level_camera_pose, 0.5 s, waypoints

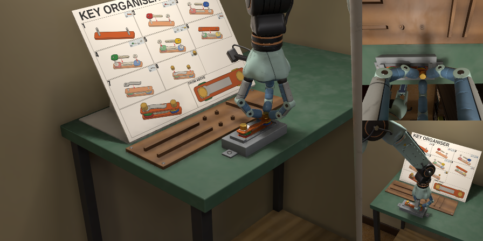R 149 452 961, 0 100 1, 97 0 23, 18, tips 0 -16 132, 15 8 133, -14 9 132. Base. Camera 495, -3 43 90, 100 6 0
R537613490500600501597500523018t500500500i500500500m500500500 B500500500

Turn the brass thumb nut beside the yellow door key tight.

R537613490500600501515499599017m500499500
